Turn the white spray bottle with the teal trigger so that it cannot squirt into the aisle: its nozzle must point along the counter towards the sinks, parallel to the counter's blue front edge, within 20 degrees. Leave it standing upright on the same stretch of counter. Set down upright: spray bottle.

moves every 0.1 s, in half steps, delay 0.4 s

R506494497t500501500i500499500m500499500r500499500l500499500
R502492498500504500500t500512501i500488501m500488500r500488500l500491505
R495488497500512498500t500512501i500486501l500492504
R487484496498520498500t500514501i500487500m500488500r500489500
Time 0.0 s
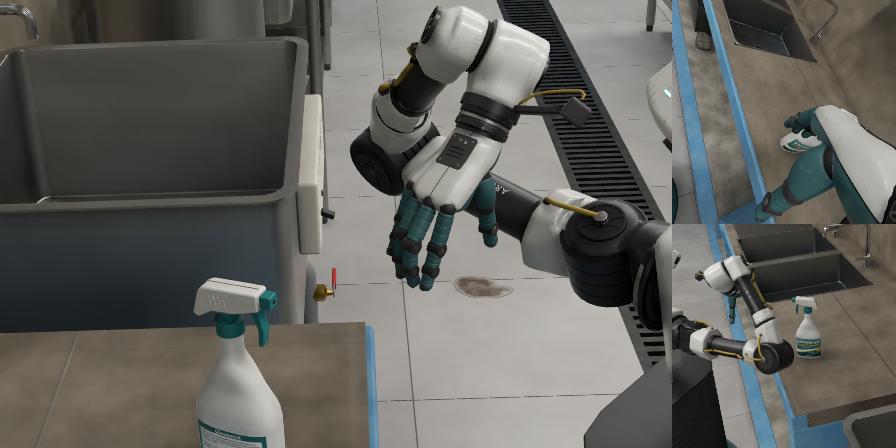C529 R528660515500600500430500429096t515488623i521606624m504606625r487607622l472604602e515659587

R481480495497528496500t500513500i500488500m500488500r500488500l501489503
R475478494497534496500t500512500i500495500m500488500r500488500l500492502
R471478495495540495500t500505500i500495500m500495500r500495500l500495501
R469478497495542495500t500503500i500496500m500495500r500496500l499500499
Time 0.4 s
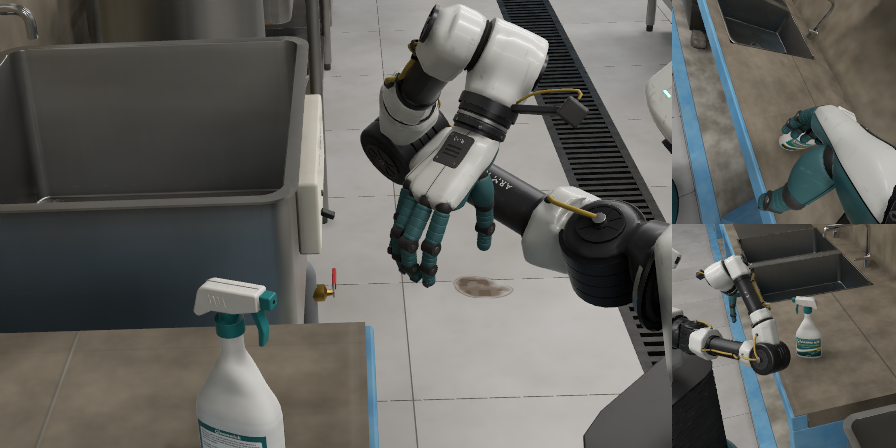C529 R527659515501600500426500432080t515499624i521593625m504595625r488596622l472596607e519657590

R467478497495542495500t500507500i500495500m500499500l499500498
R469478497495542495500t500499500i500499500l499502498
R469480497495542495500t500509499i500495499m500497499l499501498
R469482497495542495500t500498500i500501500m500499500
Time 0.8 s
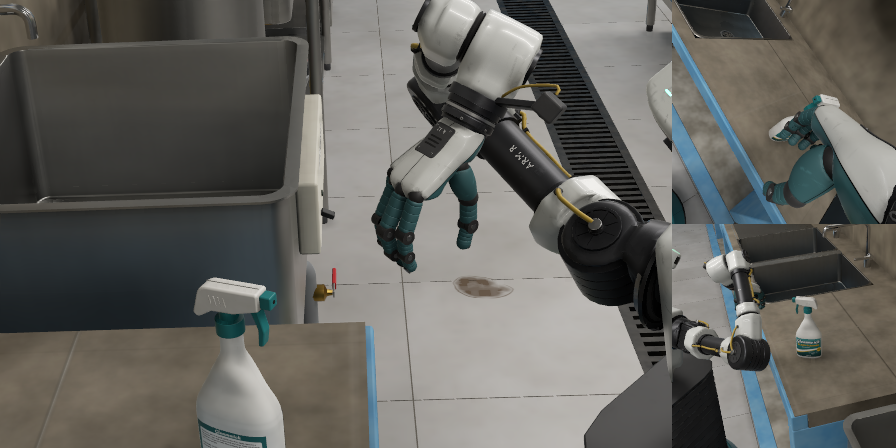C529 R522656514504600497412502452058t515511624i521584625m504584625r488585622l473583611e534644598

R469482497495542495500i500501500m500499500
R469484497495542495500
R469484497495542495500
R469484497495542495500
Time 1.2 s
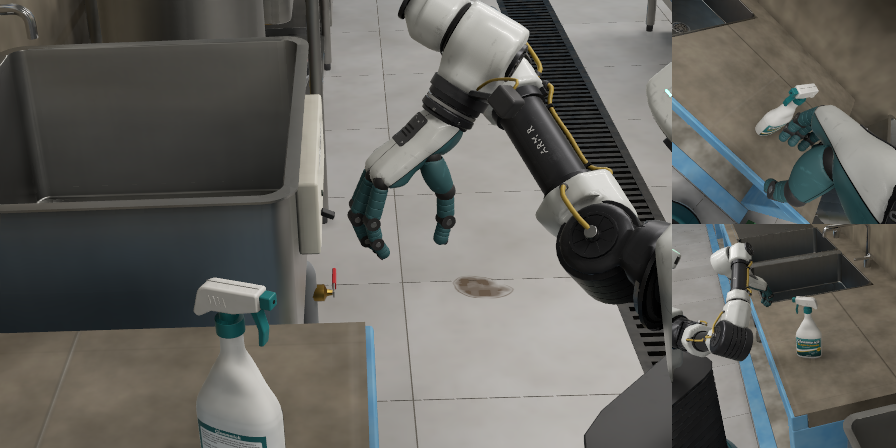C529 R515652514507599493402505479049t515516624i521579625m504581625r488582622l472584609e545631597

R469486497497542494500
R469488499497542494500
R469488499497542494500
R469488499495542495500
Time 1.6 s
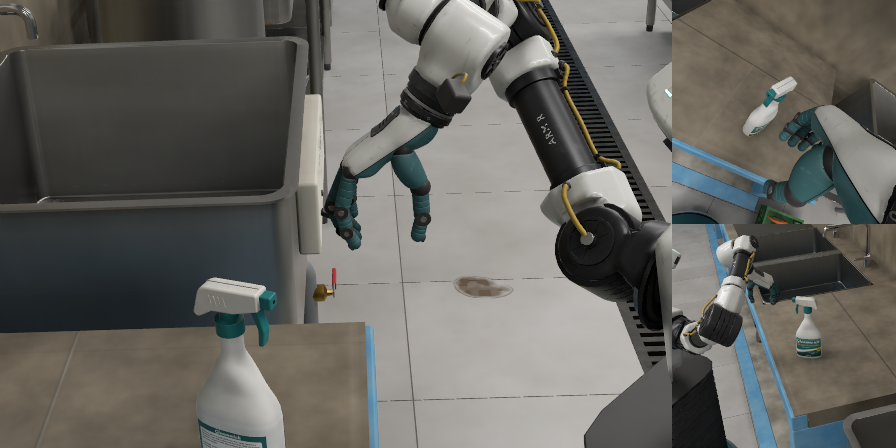C529 R508650513509599487401510507054t515513624i521581625m504581625r488582622l472584609e550620593

R469488497495542495500
R469490497497542494500
R469492497497544494500
R471492498495542495500
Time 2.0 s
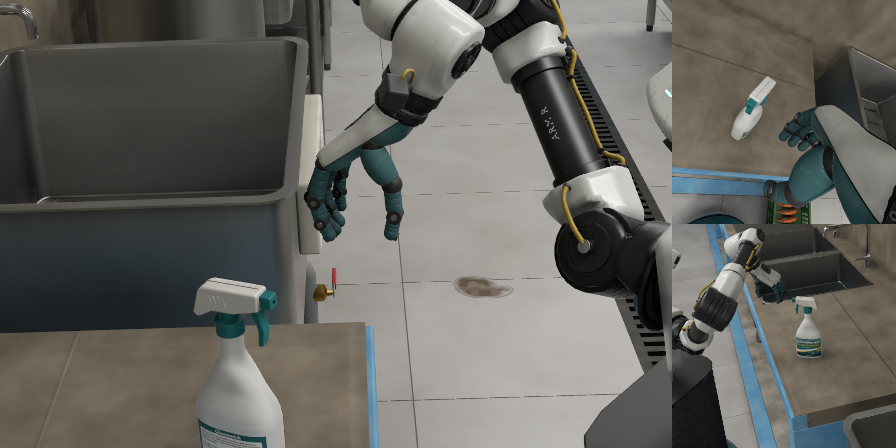C529 R501648513509598482408514535054t515513624i521581625m504581625r488582622l472584609e551611586

R471492498495542495500
R469494499497542494500
R469494497497542494500
R469496497495542495500
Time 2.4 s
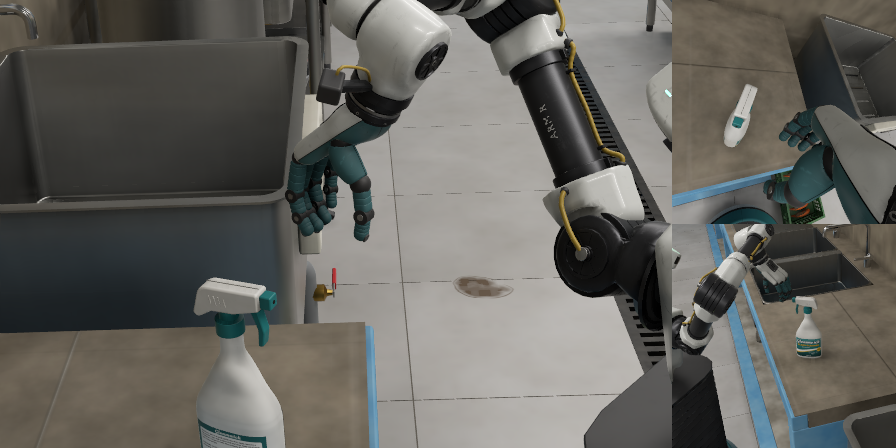C529 R494647512507597477422519560054t515513624i521581625m504581625r488582622l472584609e549605578

R469496499495542495500
R471498498497542494500
R471498497497542494500
R471498497495542495500
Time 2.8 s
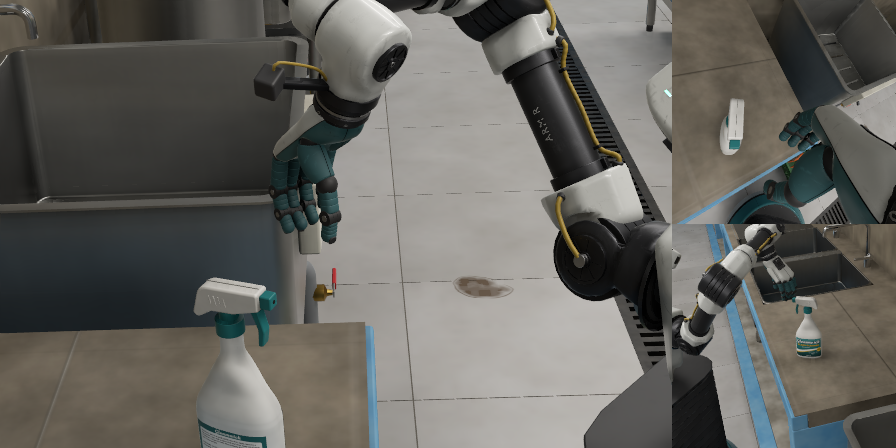C529 R488646511504596473444524579054t515513624i521581625m504581625r488582622l472584609e545602571

R469498499495542495500
R469500499495542495500
R471502497497542494500
R471502497497540494500
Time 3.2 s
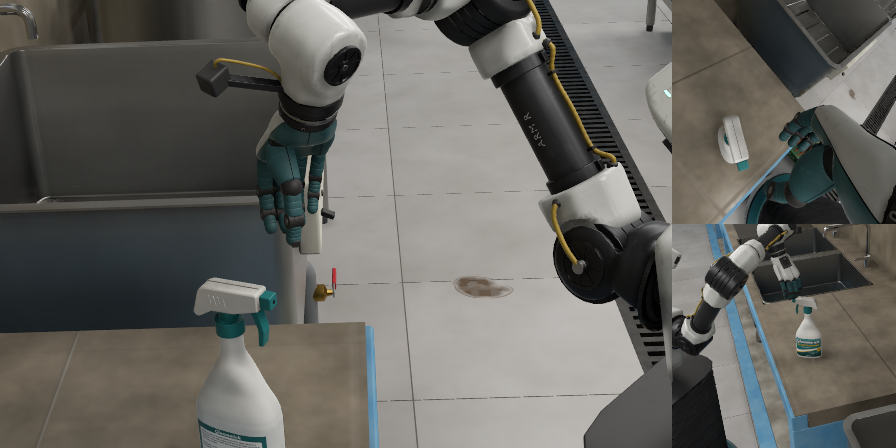C529 R481646511499595470470528591054t515513624i521581625m504581625r488582622l472584609e540600564

R471502497495540495500
R471502498495540495500
R475504498497536494500
R480502499497530496500
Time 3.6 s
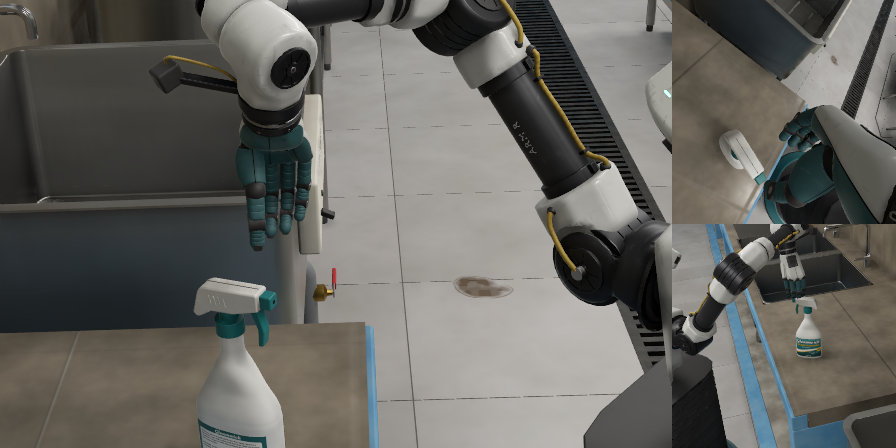C529 R474647510494595468499532595054t515513624i521581625m504581625r488582622l472584609e533601558

R486502498498522498500
R492500499498514498500
hold
hold
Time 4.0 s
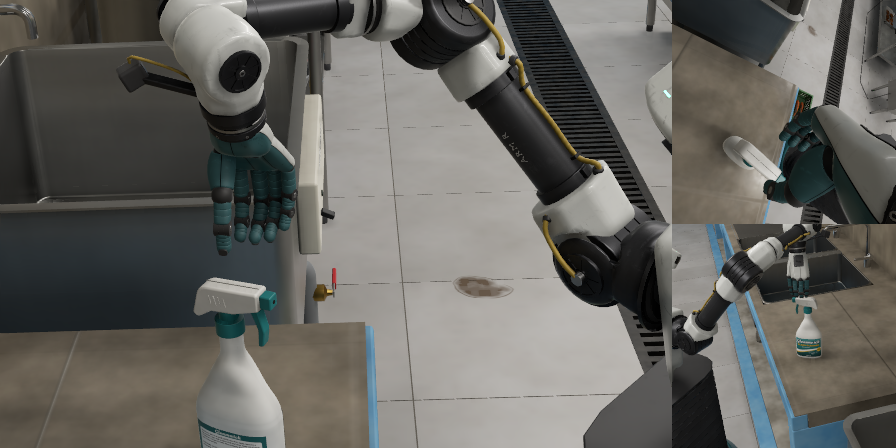C529 R468648510490594468525533591054t515513624i521581625m504581625r488582622l472584609e527603552

hold
hold
hold
R506492501
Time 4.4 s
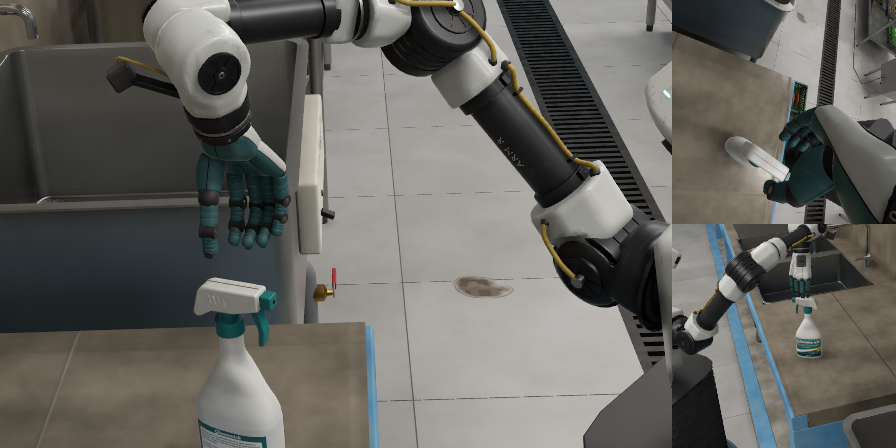C529 R466648510488594468533534588054t515513624i521581625m504581625r488582622l472584609e525604550

hold
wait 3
R500520498
R498544498t500501500r500497500l500497500
R497560496t500506500i500497500m500498500
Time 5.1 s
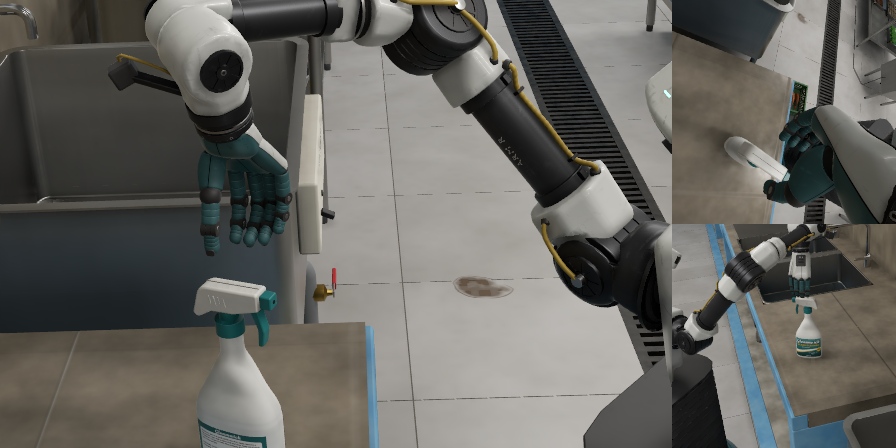C529 R466648510488594468533534588054t515513624i521581625m504581625r488582622l472584609e525604551

R499556494t500505500i500495500m500495500r500496500l500496500
R501544492t500508499m500497500r500497500
R501532494500500502500t501518497i500490499m500494499r500495500l501495500
R501520496t500503500i500498500m500499500
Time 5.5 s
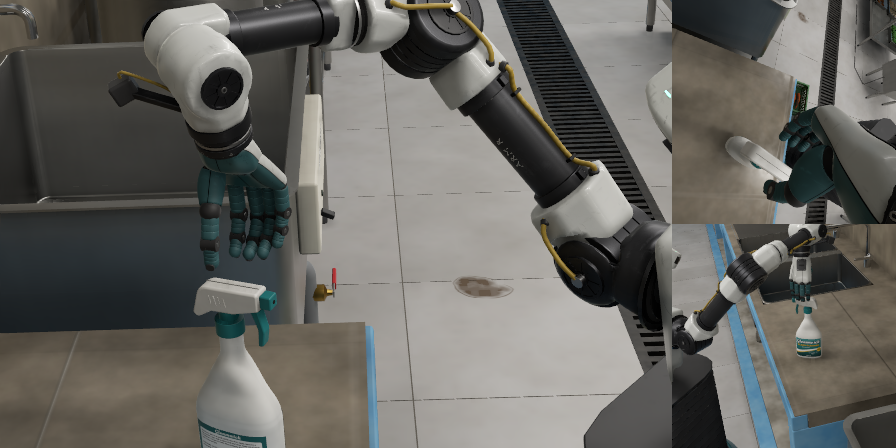C529 R466654509488594468532534588053t515513625i521581625m504581625r488581622l472582609e524605552

R502512498t501511498i500493499m500495499
Rt499492502i500502501m500499501
Rt499492501
Rt499489501
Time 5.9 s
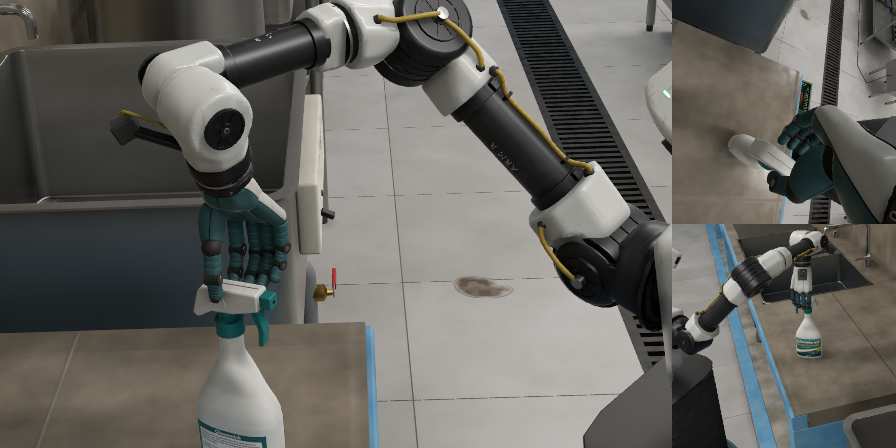C529 R465663508488594468532534588033t515526623i521573625m504576625r488576622l472578609e521608553

Rt500499500i500495500m500495500r500495500l500494500
Rt500501500m500494500
Ri500494500m500494500r500494500l500495500
Ri500494500m500494500r500494500l500495500
